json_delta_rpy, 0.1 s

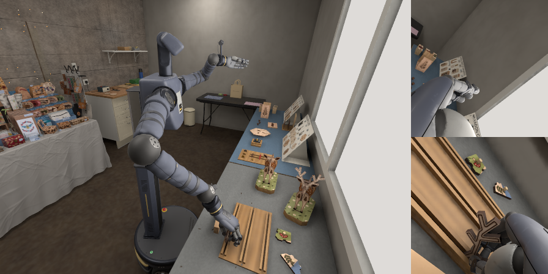R 393 -504 35, -3 -17 -98, 98 -18 0, 0, tips 17 42 122, 22 59 123, 5 56 121, -12 81 121, -27 83 109. L 514 291 669, 96 -25 -14, -25 -97 0, 96, tips 15 12 123, 21 -106 124, 4 -106 125, -13 -107 122, -28 -104 102. Base. Camera 300 -1036 744, -2 90 -43, 100 4 3

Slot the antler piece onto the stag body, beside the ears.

{}
